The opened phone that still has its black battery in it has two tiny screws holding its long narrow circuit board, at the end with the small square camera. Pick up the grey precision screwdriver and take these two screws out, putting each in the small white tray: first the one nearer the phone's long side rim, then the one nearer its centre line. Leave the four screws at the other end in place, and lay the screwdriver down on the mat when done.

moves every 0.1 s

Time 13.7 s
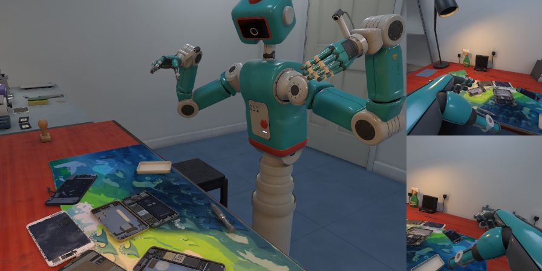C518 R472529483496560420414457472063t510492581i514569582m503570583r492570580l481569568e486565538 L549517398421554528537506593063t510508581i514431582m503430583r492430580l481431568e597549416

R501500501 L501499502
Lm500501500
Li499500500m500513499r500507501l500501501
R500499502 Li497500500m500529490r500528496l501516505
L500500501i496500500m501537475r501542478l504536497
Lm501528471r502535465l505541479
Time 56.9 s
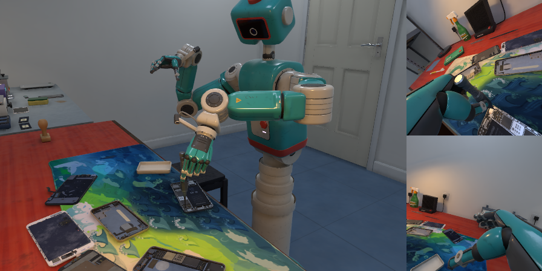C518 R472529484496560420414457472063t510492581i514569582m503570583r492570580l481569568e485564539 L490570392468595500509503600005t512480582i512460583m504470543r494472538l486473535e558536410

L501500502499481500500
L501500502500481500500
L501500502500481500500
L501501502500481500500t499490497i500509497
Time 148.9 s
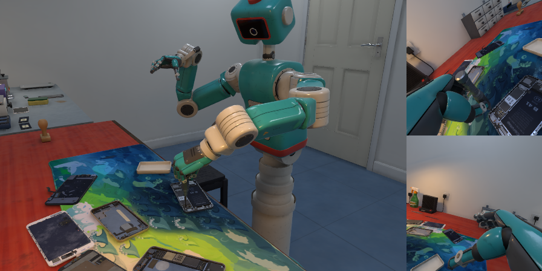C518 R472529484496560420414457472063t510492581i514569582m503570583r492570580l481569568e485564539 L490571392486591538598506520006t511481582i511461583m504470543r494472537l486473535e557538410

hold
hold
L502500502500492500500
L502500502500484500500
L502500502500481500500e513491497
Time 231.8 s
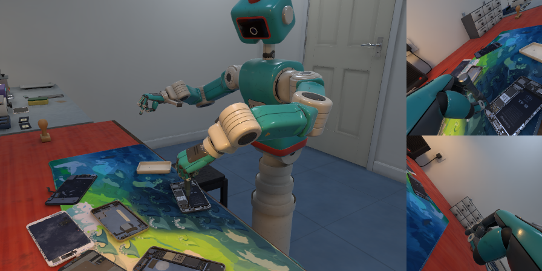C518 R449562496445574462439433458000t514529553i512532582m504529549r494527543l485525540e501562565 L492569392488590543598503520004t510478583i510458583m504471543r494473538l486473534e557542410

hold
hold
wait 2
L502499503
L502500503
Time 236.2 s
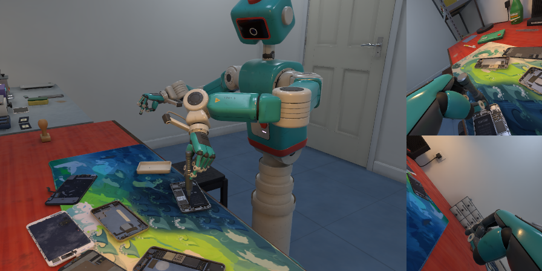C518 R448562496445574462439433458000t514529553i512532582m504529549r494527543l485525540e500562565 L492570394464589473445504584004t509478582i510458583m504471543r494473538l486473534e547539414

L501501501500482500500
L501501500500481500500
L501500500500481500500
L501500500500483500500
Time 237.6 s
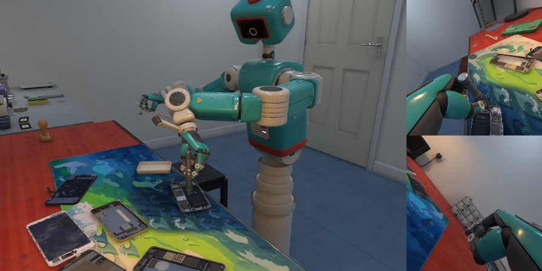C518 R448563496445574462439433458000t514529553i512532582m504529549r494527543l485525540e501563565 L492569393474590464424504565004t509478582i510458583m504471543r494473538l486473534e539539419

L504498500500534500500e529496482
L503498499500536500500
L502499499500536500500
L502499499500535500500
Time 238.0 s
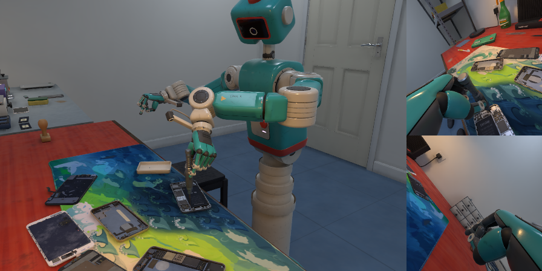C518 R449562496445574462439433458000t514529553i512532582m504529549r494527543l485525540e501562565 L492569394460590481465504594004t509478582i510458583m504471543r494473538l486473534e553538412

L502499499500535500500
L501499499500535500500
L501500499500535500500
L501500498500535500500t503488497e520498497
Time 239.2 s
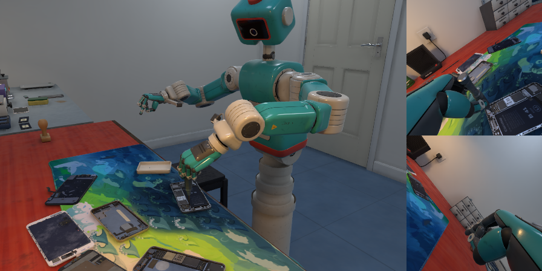C518 R449562496445574462439433458000t514529553i512532582m504529549r494527543l485525540e500563565 L492569393481590539592503538004t511478583i510458583m504471543r494473538l486473534e563541409

L500499502500522501500
hold
L502499502
hold
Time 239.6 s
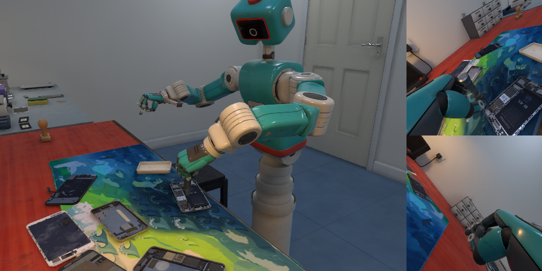C518 R449562496445574462439433458000t514529553i512532582m504529549r494527543l485525540e500563565 L492569393488590543598504520004t509478583i511458583m504471543r494473538l486473534e558542410

hold
hold
L502500502
L503500502500501499500
hold
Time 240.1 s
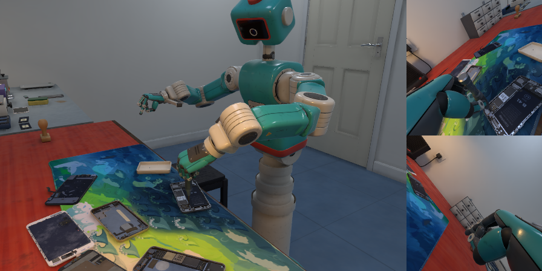C518 R449562496445574462439433458000t514529553i512532582m504529549r494527543l485525540e500563565 L492569393489590543598503519004t509478583i511458583m504471543r494473538l486473534e558542410

Lt503489496
hold
hold
hold
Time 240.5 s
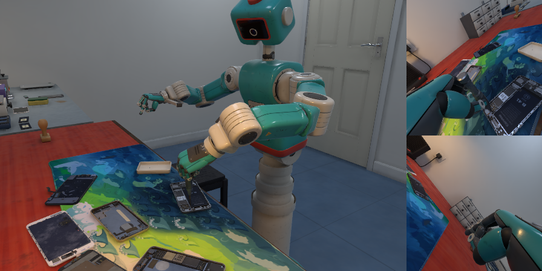C518 R449562496445574462439433458000t514529553i512532582m504529549r494527543l485525540e500563565 L492569393489590543598503519004t511478583i511458583m504471543r494473538l486473534e558542410

hold
L501500501
L501502501
L501502502
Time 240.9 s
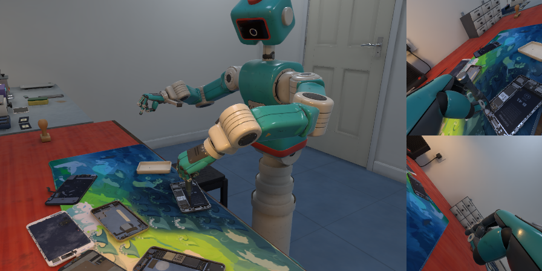C518 R449562496445574462439433458000t514529553i512532582m504529549r494527543l485525540e500563565 L492570393489590543598503519004t511478582i511458583m504471543r494473538l486473534e558542410

L501501502
hold
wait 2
L502500501t500489497
hold
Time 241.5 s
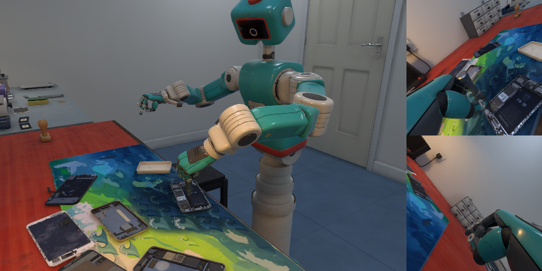C518 R449562496445574462439433458000t514529553i512532582m504529549r494527543l485525540e500563565 L492570393489590543598503519004t511478583i511458583m504471543r494473538l486473534e558542410

hold
hold
L501499501
L501497501
L500497501
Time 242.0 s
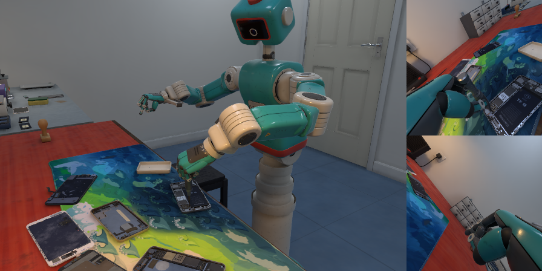C518 R449562496445574462439433458000t514529553i512532582m504529549r494527543l485525540e500563565 L492570393489590543598503519004t510478583i511458583m504471543r494473538l486473534e557542410

L500498500
hold
L501499501
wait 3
L501500502
hold
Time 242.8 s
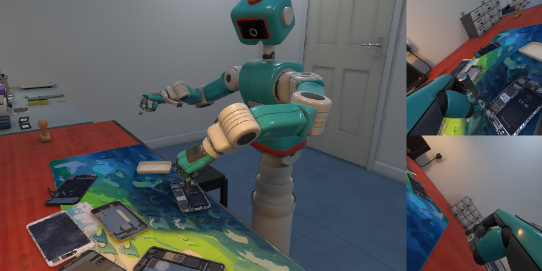C518 R449562496445574462439433458000t514529553i512532582m504529549r494527543l485525540e500563565 L492569392489590543598503519004t510478583i511458583m504471543r494473538l486473534e556542410

L502501503
L502502502
hold
hold
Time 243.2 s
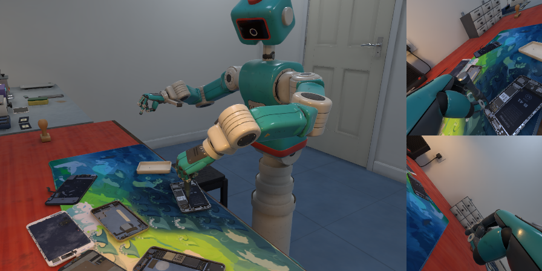C518 R449562496445574462439433458000t514529553i512532582m504529549r494527543l485525540e500563565 L492570393489590543598503519004t510478583i511458583m504471543r494473538l486473534e557542410

hold
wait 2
L501498502
L502496502
hold
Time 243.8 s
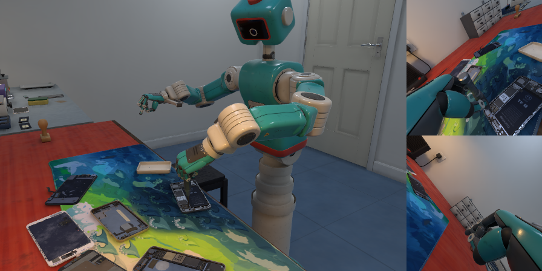C518 R448562496445574462439433458000t514529553i512532582m504529549r494527543l485525540e500563565 L492569393489590543598503519004t510478583i511458583m504471543r494473538l486473534e557542410

hold
hold
L502499502
hold
L502499501
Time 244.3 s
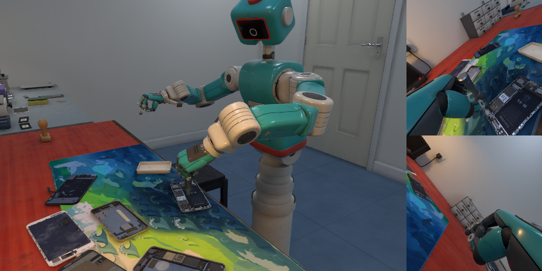C518 R449562496445574462439433458000t514529553i512532582m504529549r494527543l485525540e500563565 L492569393489590543598503519004t510478583i511458583m504471543r494473538l486473534e557542410

hold
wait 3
L501500501
hold
L501501501
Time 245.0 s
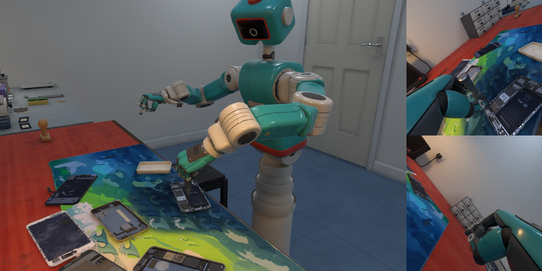C518 R449562496445574462439433458000t514529553i512532582m504529549r494527543l485525540e500563565 L492569393489590543598503519004t510478583i511458583m504471543r494473538l486473534e557542410

L502502502
L502502502
hold
hold
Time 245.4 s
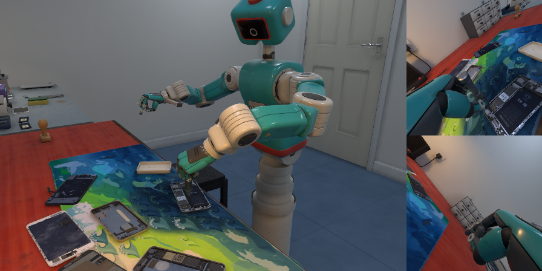C518 R449562496445574462439433458000t514529553i512532582m504529549r494527543l485525540e500563565 L492570393489590543598503519004t511478583i511458583m504471543r494473538l486473534e557542410

hold
hold
L502501501500492500500
L502501501500484500500
L503500501500481500500e516496496
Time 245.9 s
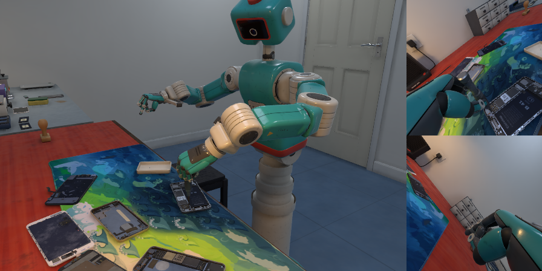C518 R449562496445574462439433458000t514529553i512532582m504529549r494527543l485525540e500563565 L492570393484590541595503530004t511478583i511458583m504471543r494473538l486473534e561542409

L502500502500481500500
L502501502500481500500
L502501502500481500500
L502500501500481501500
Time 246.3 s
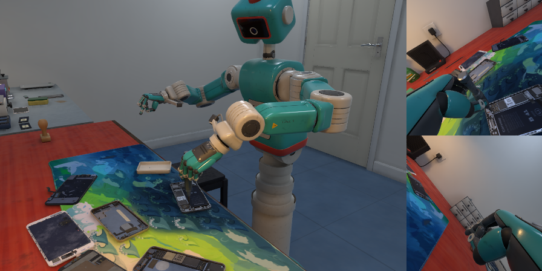C518 R449562496445574462439433458000t514529553i512532582m504529549r494527543l485525540e501562565 L492570393474590535584503555004t511478583i511458583m504471543r494473538l486473534e567540408

L502500502500482501500
L502501502500482500500
L502500502500481500500
L502500502500481500500
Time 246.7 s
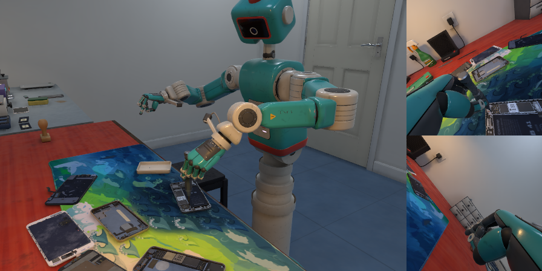C518 R449562496445574462439433458000t514529553i512532582m504529549r494527543l485525540e501562565 L492570393465590527566503575004t511478583i511458583m504471543r494473538l486473534e570539408

L502500502500481500500e497496500
L501501502500481500500
L501501501500481500500
L501501501500481500500
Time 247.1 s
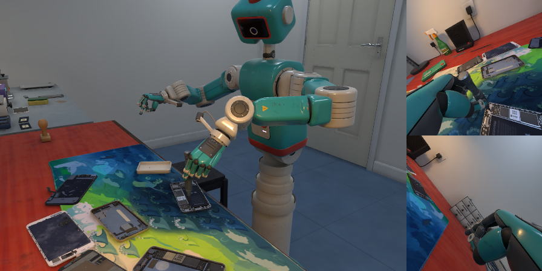C518 R449562496445574462439433458000t514529553i512532582m504529549r494527543l485525540e501562565 L492570393459590517544503590004t511478583i511458583m504471543r494473538l486473534e569538408

L502500502500481500500
L501500502500481500500
L501500502500481500500
L501500501499481500500
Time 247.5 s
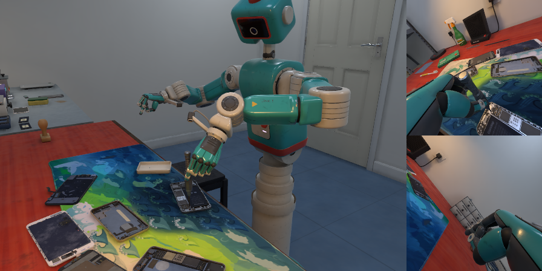C518 R449562496445574462439433458000t514529553i512532582m504529549r494527543l485525540e501562565 L492570393456589505518503598004t511478583i511458583m504471543r494473538l486473534e565538409

L501500501499481500500
L501500502500481500500
L501500502500481500500e481498504
L501500502500481500500
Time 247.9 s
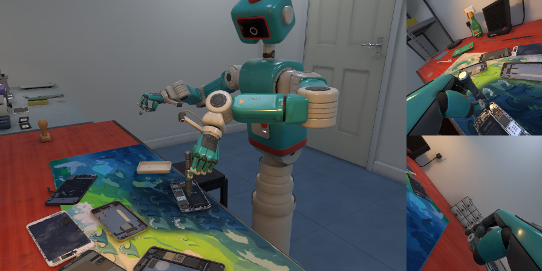C518 R449562496445574462439433458000t514529553i512532582m504529549r494527543l485525540e501562565 L492570393456589493490503599004t511478583i511458583m504471543r494473538l486473534e560538410

L501500501500481500500
L500500501500481500500
L500500502500481500500
L501500502500481500500
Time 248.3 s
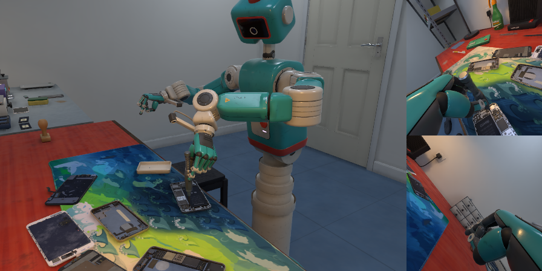C518 R449562496445574462439433458000t514529553i512532582m504529549r494527543l485525540e501562565 L492570394460589481463503593004t511478583i511458583m504471543r494473538l486473534e552538412

L501500501500482500500
L500500501500482500500
L500500501500481500500
L501500501500481500500e481499511
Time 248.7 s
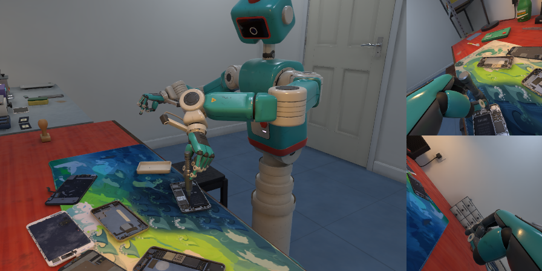C518 R449562496445574462439433458000t514529553i512532582m504529549r494527543l485525540e501562565 L492570394467590471439503580004t511478583i511458583m504471543r494473538l486473534e545538415

L501500501500482500500
L501500501500482500500
L501501501500483501500
L501501500500489501500
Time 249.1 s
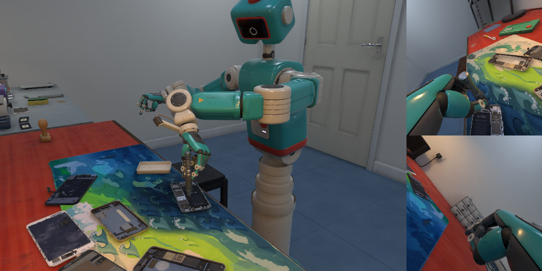C518 R448562496445574462439433458000t514529553i512532582m504529549r494527543l485525540e501562565 L492570394475589463421503561004t511478583i511458583m504471543r494473538l486473534e538538420

L501500500500495500500
L502500500
hold
hold
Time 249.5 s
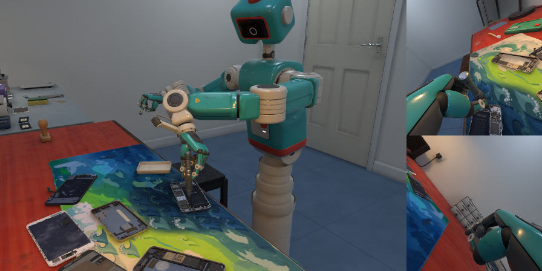C518 R448562497445574462439433458000t514529553i512532582m504529549r494527543l485525540e501562565 L492570394477589462418503557004t511478583i511458583m504471543r494473538l486473534e537538421

hold
L502498500
L502496500500503500500
L502496499500515500500
L503497499500528500500
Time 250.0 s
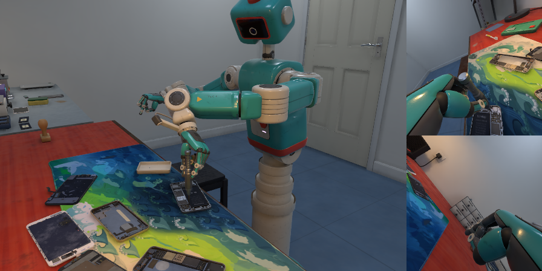C518 R448563496445574462439433458000t514529553i512532582m504529549r494527543l485525540e501562565 L492569394474590464424504565004t510478583i511458583m504471543r494473538l486473534e539538419

L504498499500534500500
L503499499500535500500e531497484
L502499499500535500500
L502499499500535500500
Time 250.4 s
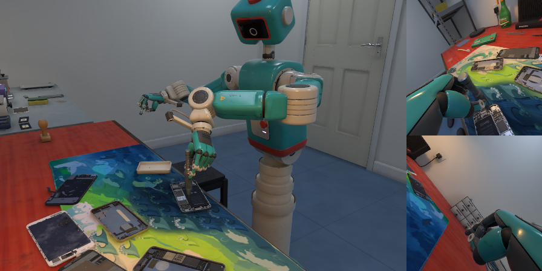C518 R449562496445574462439433458000t514529553i512532582m504529549r494527543l485525540e500563565 L492569393460590481464504593004t510478583i511458583m504471543r494473538l486473534e553537412

L502499499500536500500
L502499499500536500500
L502499498500535500500e523499496
L501500498500535500500
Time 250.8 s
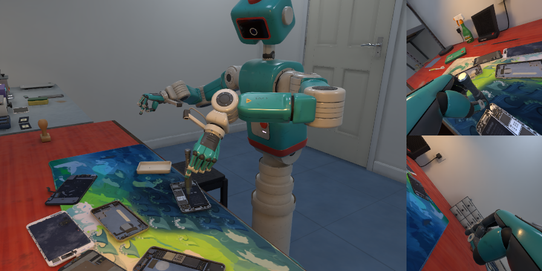C518 R449562496445574462439433458000t514529553i512532582m504529549r494527543l485525540e501562565 L492569393456590504516504599004t510478583i511458583m504471543r494473538l486473534e565537409

L501501499501535500500
L500500499501536500500
L500499499500536500500
L500499498499535500500
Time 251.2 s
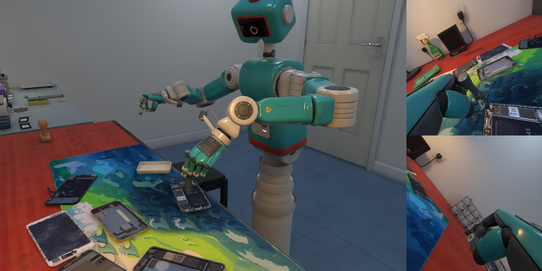C518 R449562496445574462439433458000t514529553i512532582m504529549r494527543l485525540e501562565 L492569393464590526562502578004t510478583i511458583m504471543r494473538l486473534e570538408

L500499499499535500500
L499500500499536500500
L499500500500536500500
L499500501500534500500
